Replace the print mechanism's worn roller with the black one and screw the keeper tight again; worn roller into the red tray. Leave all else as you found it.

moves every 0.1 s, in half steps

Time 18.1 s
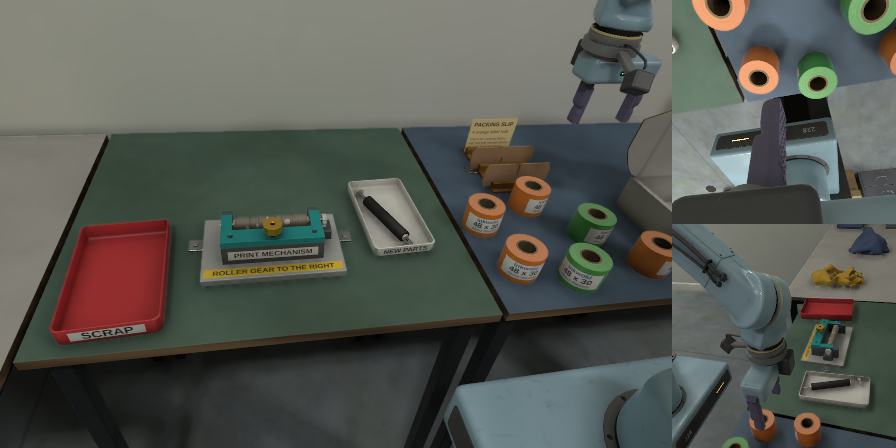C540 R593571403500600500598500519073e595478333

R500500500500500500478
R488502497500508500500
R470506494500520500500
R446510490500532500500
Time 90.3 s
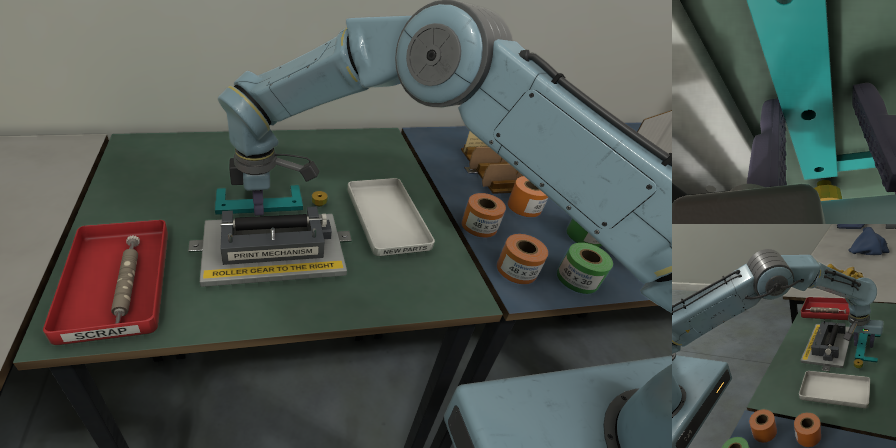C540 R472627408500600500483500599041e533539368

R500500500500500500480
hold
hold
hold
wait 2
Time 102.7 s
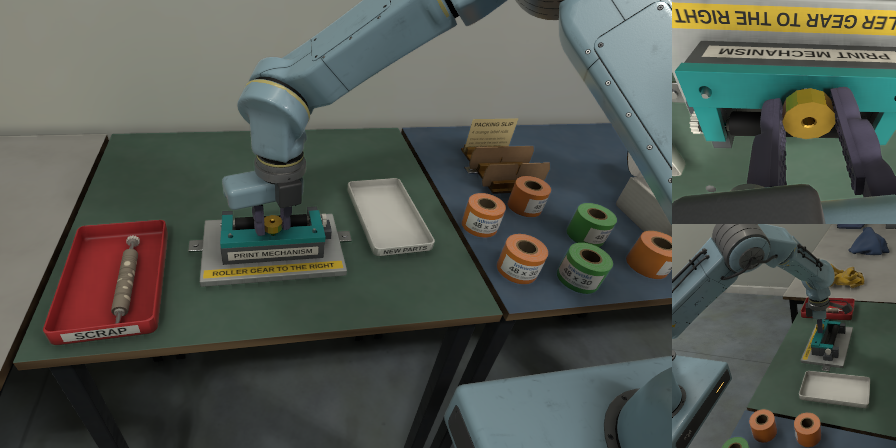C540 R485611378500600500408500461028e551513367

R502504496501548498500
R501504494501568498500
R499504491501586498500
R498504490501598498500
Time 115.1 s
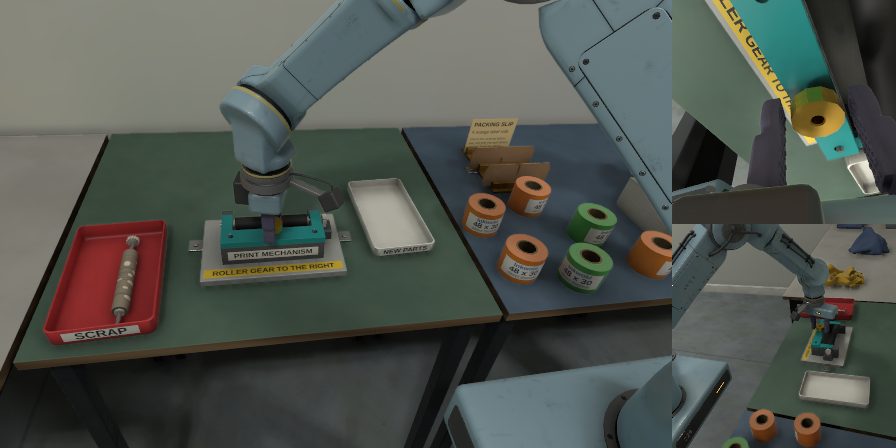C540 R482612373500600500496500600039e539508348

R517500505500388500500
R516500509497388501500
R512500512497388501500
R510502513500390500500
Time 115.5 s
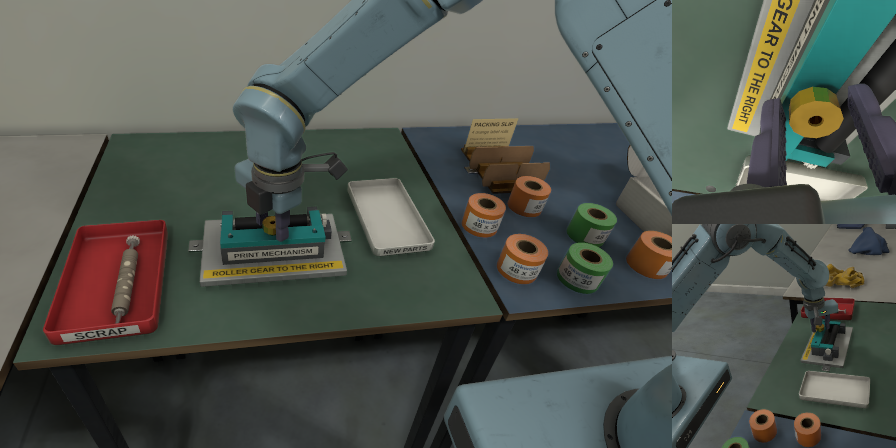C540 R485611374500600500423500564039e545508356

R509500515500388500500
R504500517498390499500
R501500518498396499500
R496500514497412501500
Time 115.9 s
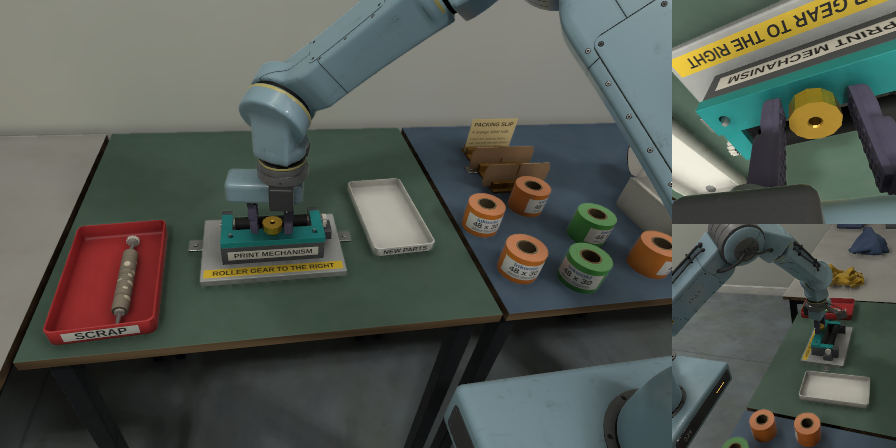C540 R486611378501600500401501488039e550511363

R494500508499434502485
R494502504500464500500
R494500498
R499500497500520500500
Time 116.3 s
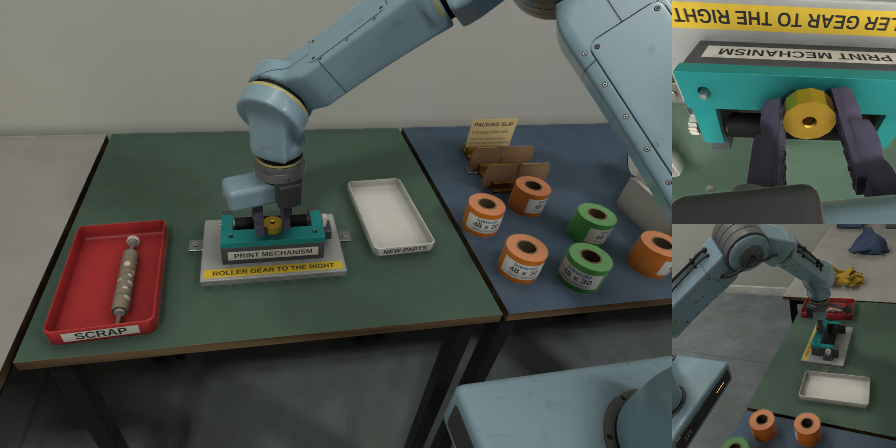C540 R485611379500600500409500458029e551513366

R501500494500546500500
R499500491500574500500
R501500487500596500490
R497500486503606499500
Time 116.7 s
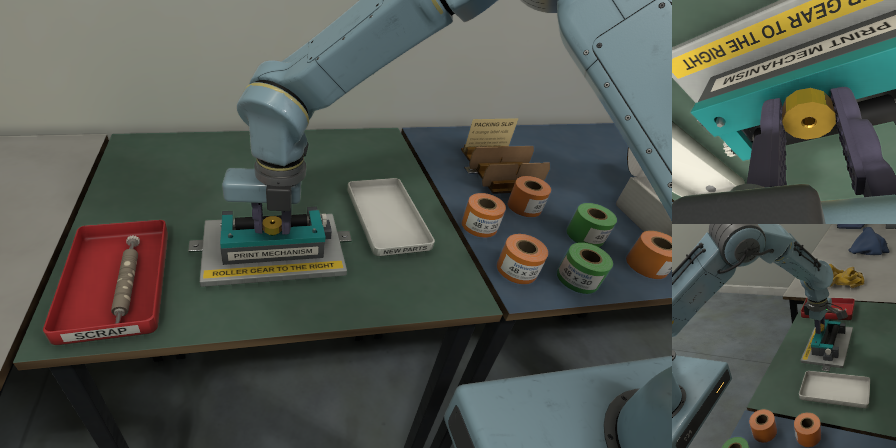C540 R485611377500600500400500507029e549511362

R495500487501610498500
R492500488500612500500
R491500490503612499500
R489500491501612498500
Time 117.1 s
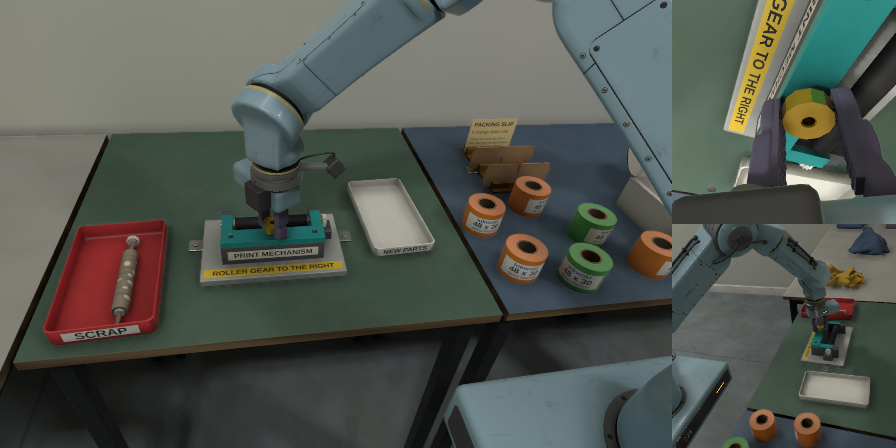C540 R484612374500600500438500578028e543508354

R487500495500614500500
R486500496502612501500
R486500498501612498500
R486500503501612498500
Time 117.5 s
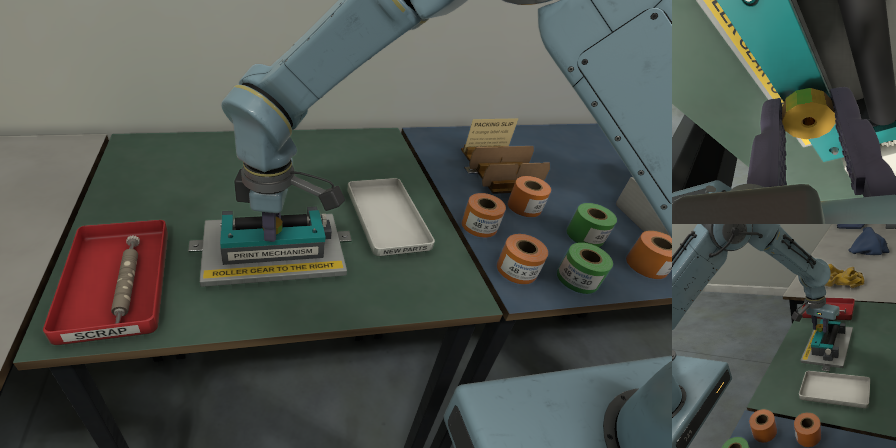C540 R481612374500600499517501598028e538508347

R488500503503610499500
R489500506503612499500e469506461
R492500509501612498500e468508463
R493500510501614498500
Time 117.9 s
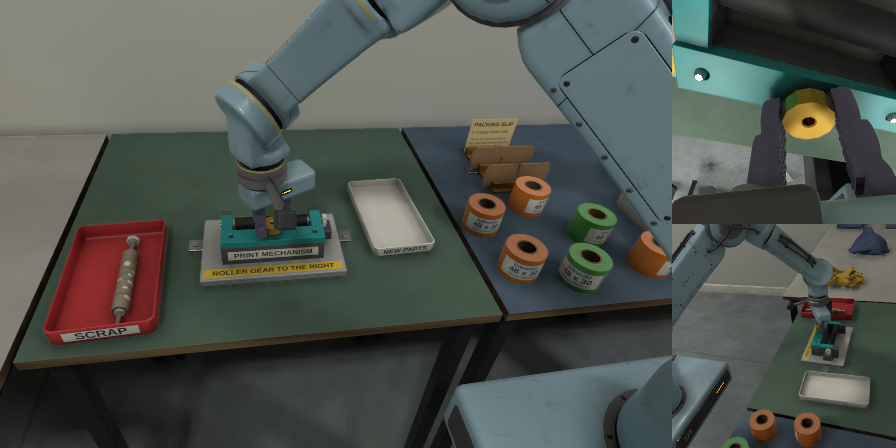C540 R479612375500600499584500554028e532510340

R495500511501612498500
R499498513501612498500
R502498512501612498500
R504498510501612498500
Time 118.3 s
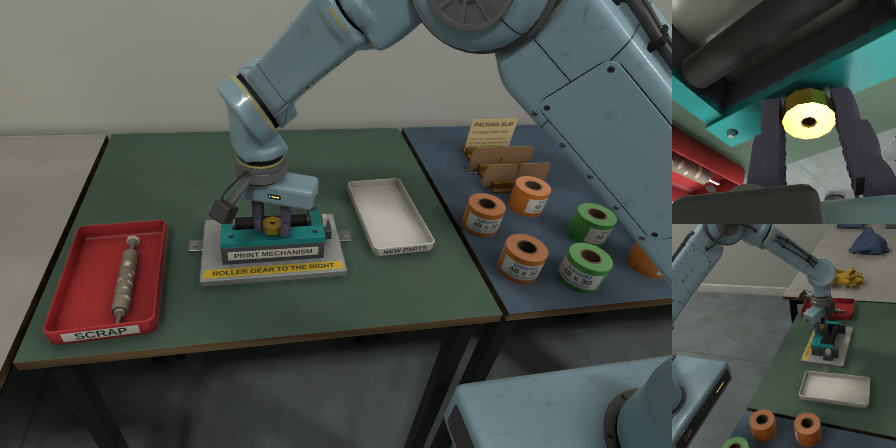C540 R478612378500600500596500472028e526512334

R507498509501610498500
R509498508501610498500
R510498507501612498500
R514498504501612498500
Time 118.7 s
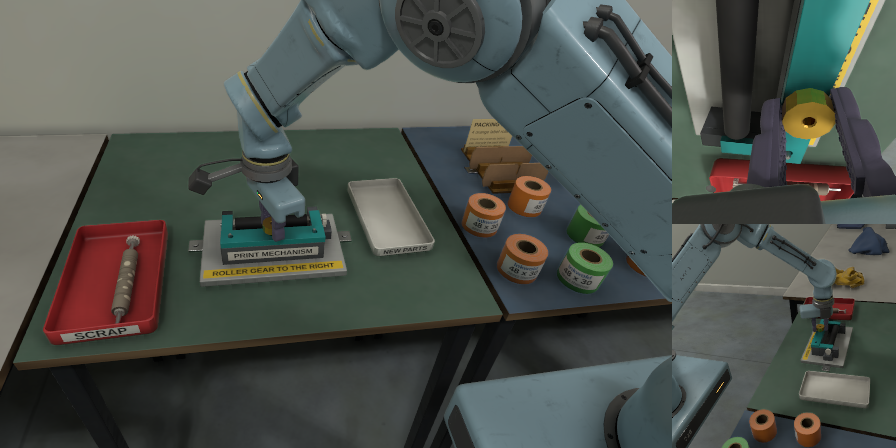C540 R480612381500600500544500410028e522515327

R513498501500612500500
R514498497500612500500
R513498495498612499500
R512498492498612499500
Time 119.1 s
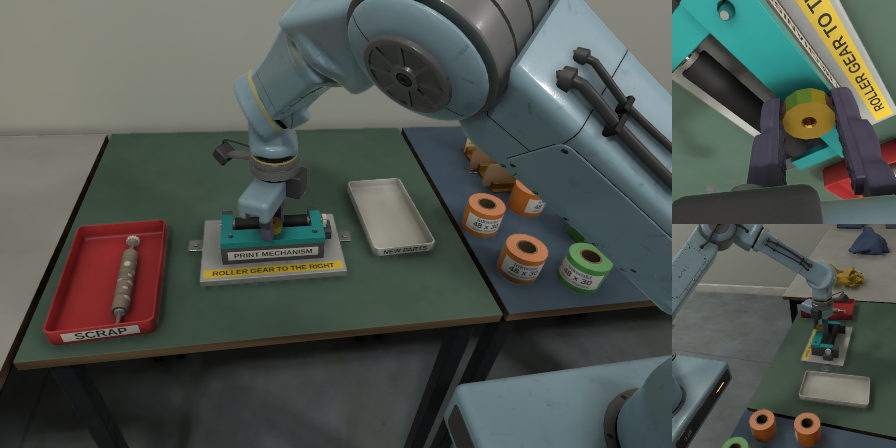C540 R483612381500600500463500407028e517518320

R511498489500608500500
R509498489500592500500
R504498491500570500500
R503498493498540499500
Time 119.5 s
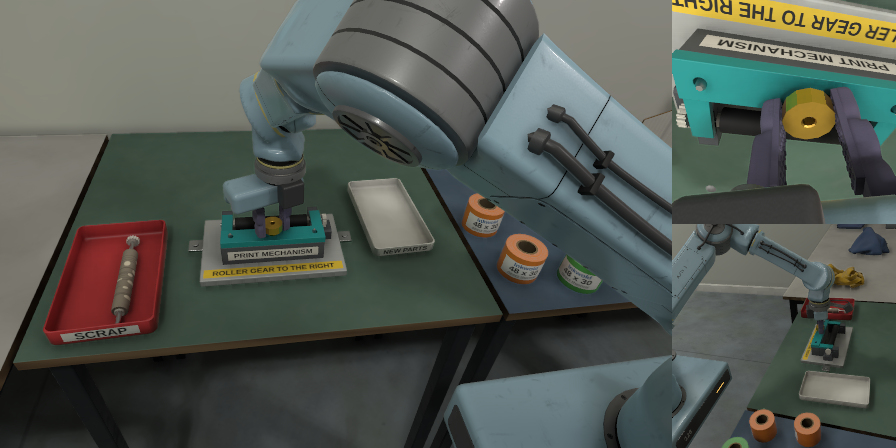C540 R485612379500600500412500452028e513523312

R502498496498514499500
hold
hold
R503498499500498500510
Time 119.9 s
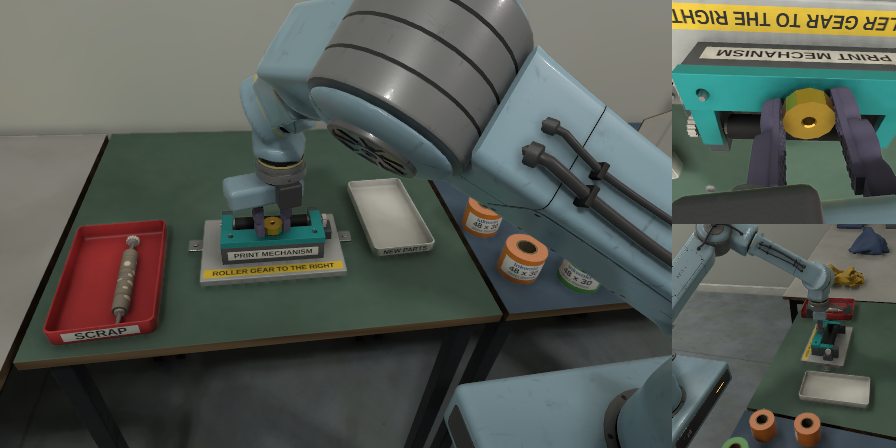C540 R485612379500600500409500458028e512523312

R504498500500494500500
R505500504498476499500
R502502510498452499500
R495502513500422500500
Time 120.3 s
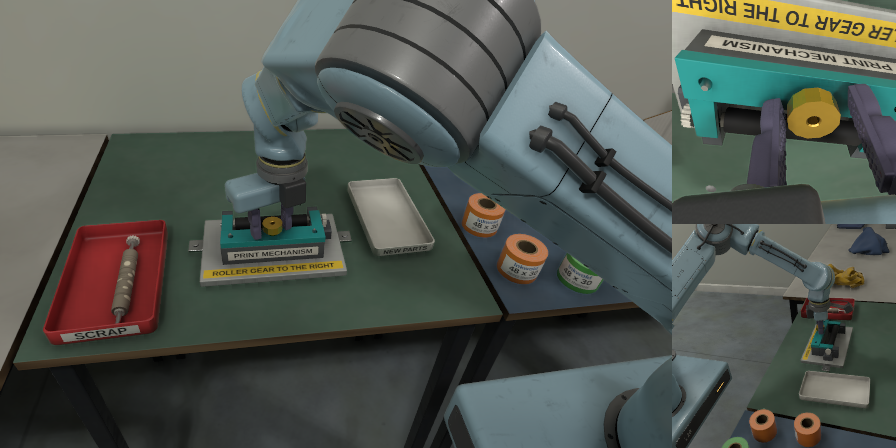C540 R486612379500600500415500447039e514522314

R489500511500398500500
R487500510500390500500
R484500506500390500500
R483498504500390500500
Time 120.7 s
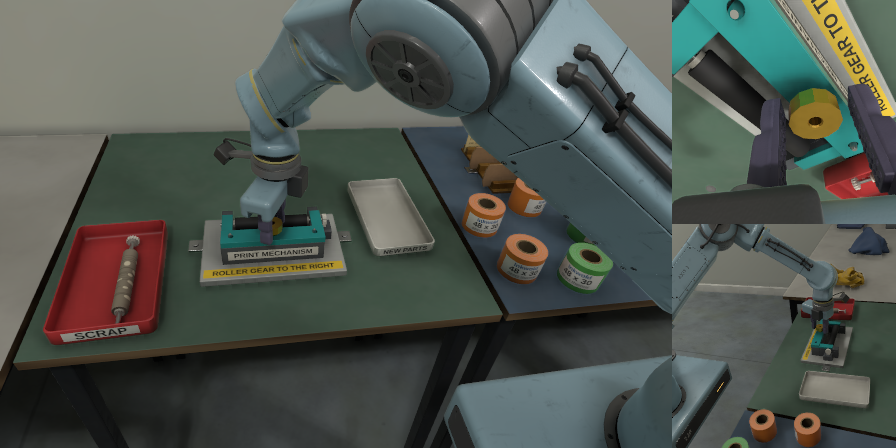C540 R483612382500600500484500401039e518517323

R483500499500390500500
R483500495500388500500
R484500491498388499500
R487498490498388499500
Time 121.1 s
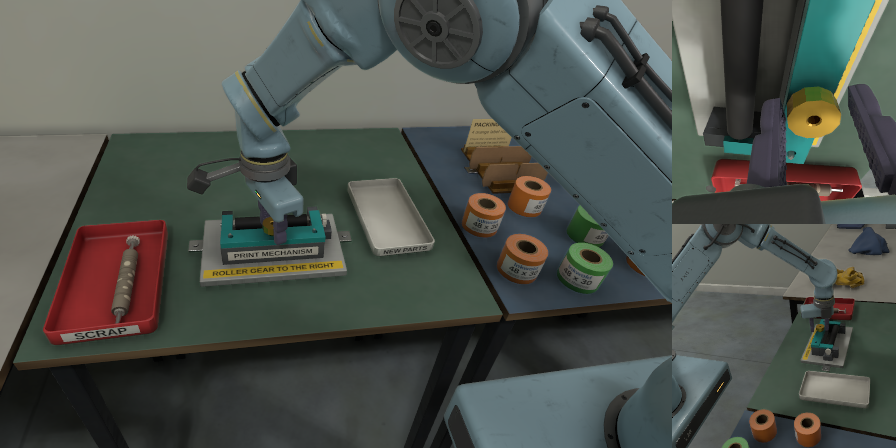C540 R479612381500600500562500421039e523514330

R490500487500388500500
R492500483500388500500
R496500483500388500500
R501500483498388499500
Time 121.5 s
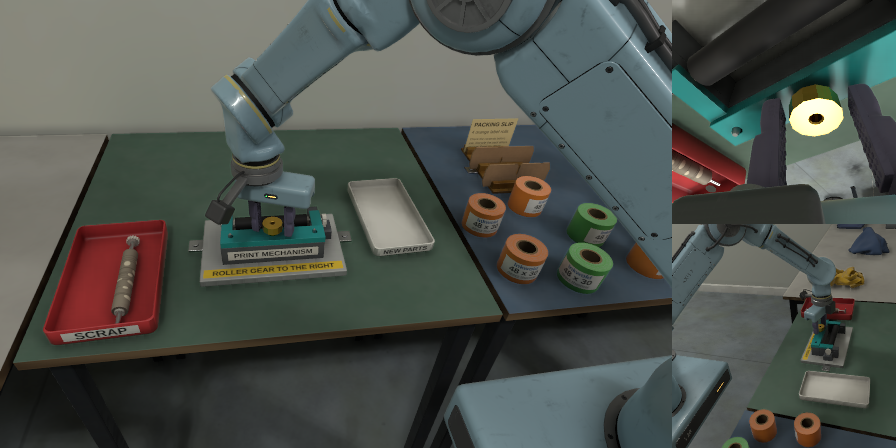C540 R477612378500600500600500494039e527512336

R503500482498388499500e520490519
R505500483499388502500
R509500484499388502500
R513500490500388500500
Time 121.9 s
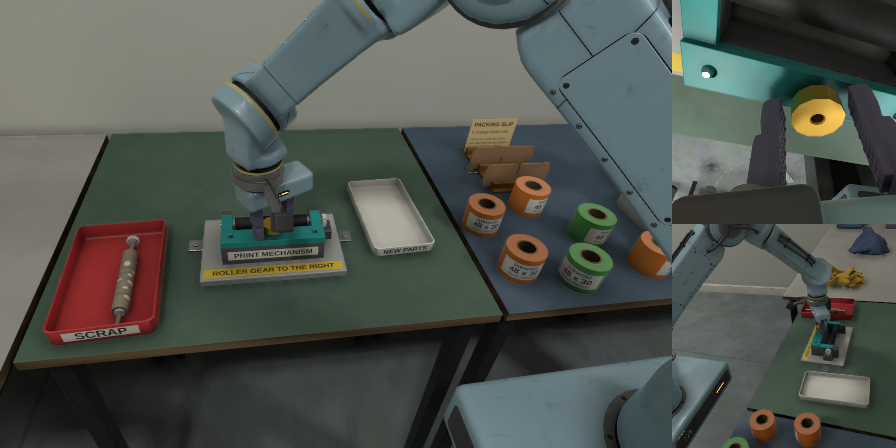C540 R478612374500600500571500570039e533509341

R517500492498388499500
R518500494498388499500
R518500499500388500500
R517500501500388500500
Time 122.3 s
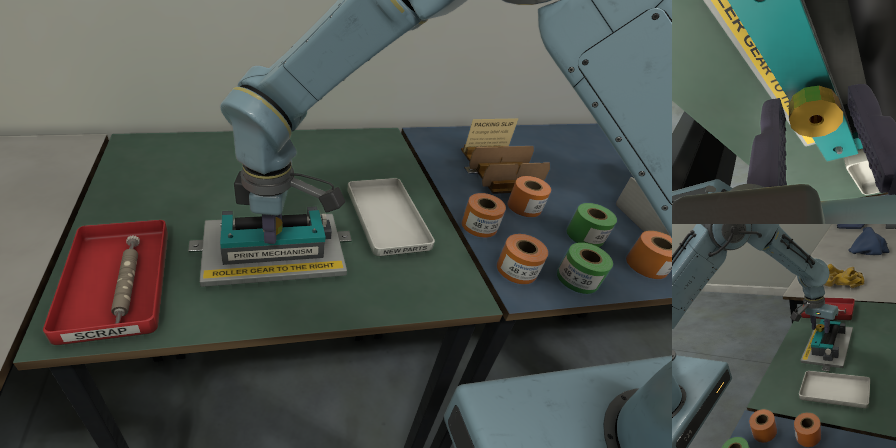C540 R482612373501600500506500600039e539508348

R516500504500390500500
R516500509497388501500
R512500512497388501500
R512500514500390500500
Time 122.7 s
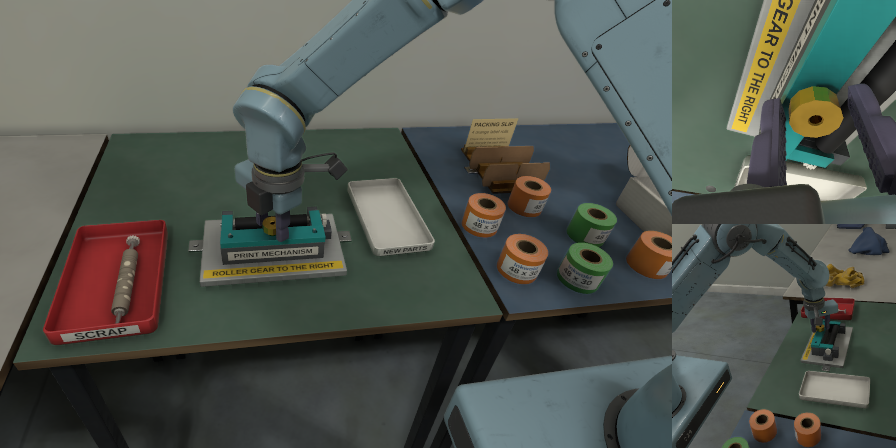C540 R485612374500600500423500563039e545508356

R507500514500390500500
R504500517498392499500
R501502518498394499500
R496500514497412501500
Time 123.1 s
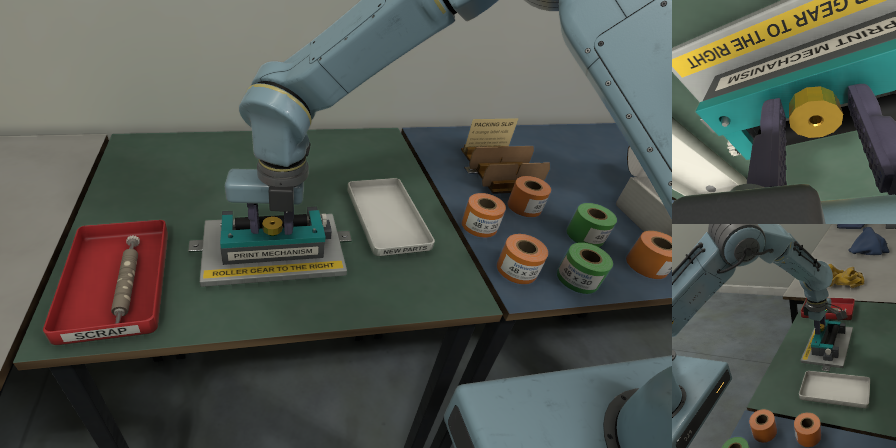C540 R486612378501600500401501488039e550512364

R494500508497434501485
R494500504500464500500
R494500498
R497500497500518500500
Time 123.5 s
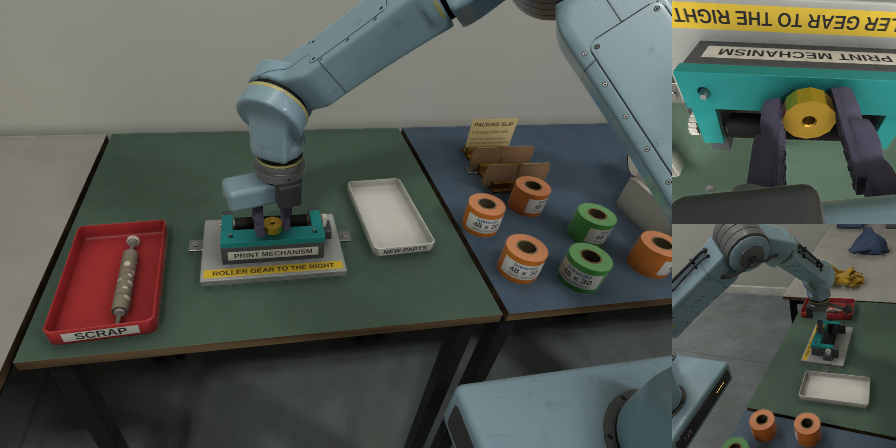C540 R485612379500600500409500458029e551514366

R501500494500546500500
R501500492500574500500
R501500487500596500500
R497500486503608499490
